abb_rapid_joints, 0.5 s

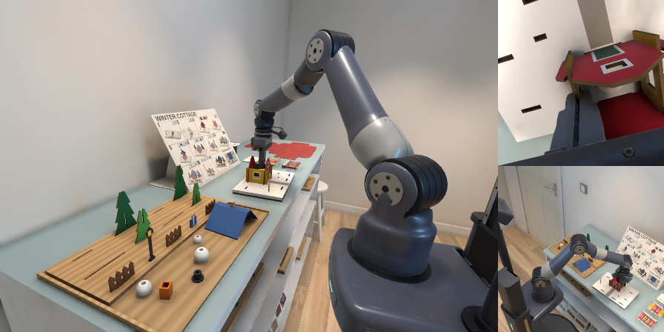R joints 46 47 67 0 66 -43, 437 -390 67, 0 0 -100, 6 100 0, 2. Torso joints 490. Base. Camera 244 523 356, 25 -92 -30, -96 -27 3
MoveAbsJ [46.0,47.2,66.7,0.0,66.1,-42.7], vmax, fine, tool0;
g_MoveTo 1.9;
Set_torso [490.3];
Set_base [0.0,0.0,0.0];

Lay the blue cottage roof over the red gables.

MoveAbsJ [45.9,46.7,66.7,0.0,66.7,-42.6], vmax, fine, tool0;
g_MoveTo 12.9;
Set_base [0.1,0.2,0.0];
